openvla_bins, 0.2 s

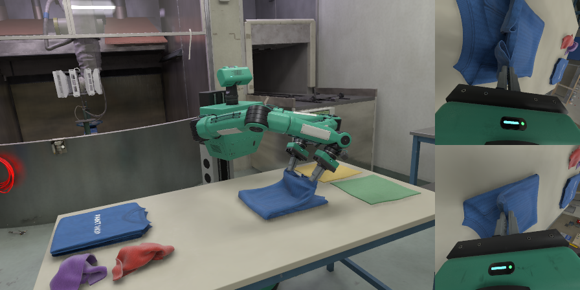R 414 150 1259, -55 83 2, -77 -49 -41, 6. L 353 119 1403, -39 88 -27, -78 -47 -41, 4. Base. Camera 1383, -7 -97 -23

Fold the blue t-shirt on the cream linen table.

134 145 134 123 124 139 10 134 144 135 121 125 143 7 128 128 128
